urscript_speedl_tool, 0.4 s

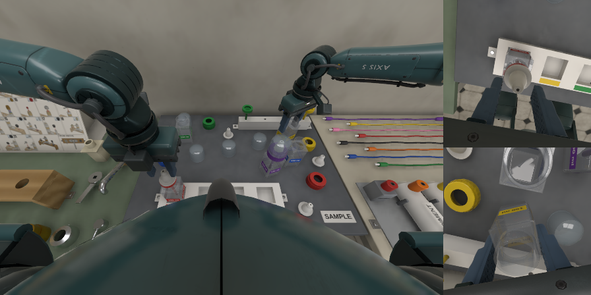R 230 380 392, 0 100 0, -88 -1 -47, 47. L -134 312 177, 0 100 1, 100 0 -1, 37. Base. Head 0 52. Camera 480, 0 79 62, 100 0 0

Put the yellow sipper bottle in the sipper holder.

speedl(in_tool([-0.018, 0.165, -0.131, 0.00, -0.01, -0.65]), a=5) # right
rq_move(166) # right
speedl(in_tool([0.067, -0.121, -0.079, 0.00, -0.01, -0.08]), a=5) # left
rq_move(99) # left
set_base([0.000, 0.000, 0.000])
set_head([0.00, 0.00])
